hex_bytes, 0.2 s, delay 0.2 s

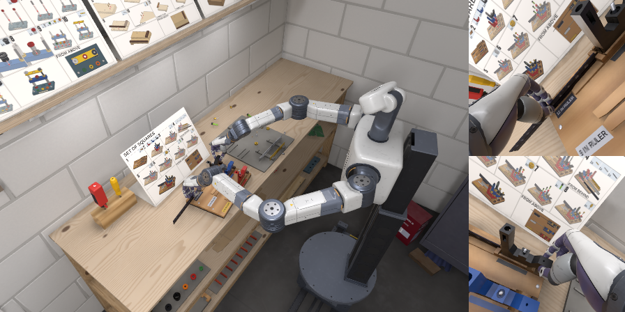R -91 1176 1196, -9 98 -18, -89 0 45, 6, tips 15 31 124, 16 61 126, 7 45 62, -10 42 56, -22 42 51. L -198 1203 982, -14 98 -12, 78 4 -63, 0, tips 15 -40 124, 21 -54 126, 4 -52 124, -12 -48 120, -27 -50 109. Base. Camera 1253, 0 70 72, 100 1 0

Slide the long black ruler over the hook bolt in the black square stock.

8037FF80B7F78157F9FFF800800800800800800800800800800800800800800800800800800800800800FFF800800800800800800800800800800800800800800800800800800
